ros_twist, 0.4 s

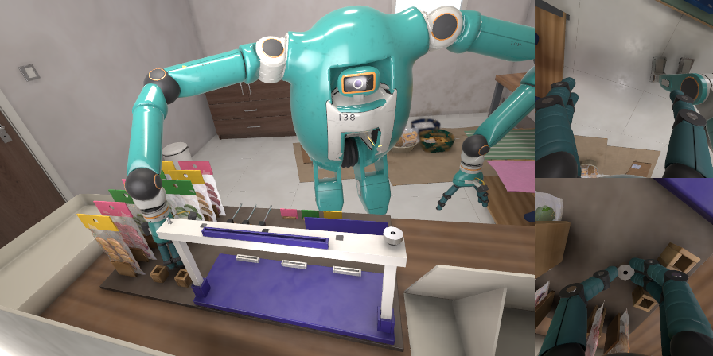R 415 -552 794, 0 -1 -100, 97 25 0, 15, tips 0 -17 145, 12 16 146, -12 16 146. L 117 364 589, 0 0 -100, -1 -100 0, 126, tips 0 75 145, 12 -74 147, -12 -74 147. Base. Camera 909 -218 1298, -85 -10 -52, -1 98 -18

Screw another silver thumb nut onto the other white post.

right_twist: {linear: {x: 0.001, y: 0.000, z: 0.032}, angular: {x: 0.00, y: 0.00, z: 0.00}}
right_gripper: {position: 0.000}
right_thumb: {thumb_x: 0.000, thumb_y: 0.002, thumb_z: 0.000}
right_index: {index_x: 0.000, index_y: 0.000, index_z: 0.000}
right_middle: {middle_x: 0.000, middle_y: -0.003, middle_z: 0.000}
left_twist: {linear: {x: 0.000, y: 0.000, z: 0.000}, angular: {x: 0.00, y: 0.00, z: 0.00}}
left_gripper: {position: 0.126}
left_thumb: {thumb_x: 0.000, thumb_y: 0.000, thumb_z: 0.000}
left_index: {index_x: 0.000, index_y: 0.000, index_z: 0.000}
left_middle: {middle_x: 0.000, middle_y: 0.000, middle_z: 0.000}
cmd_vel: {linear: {x: 0.000, y: 0.000}, angular: {z: 0.000}}
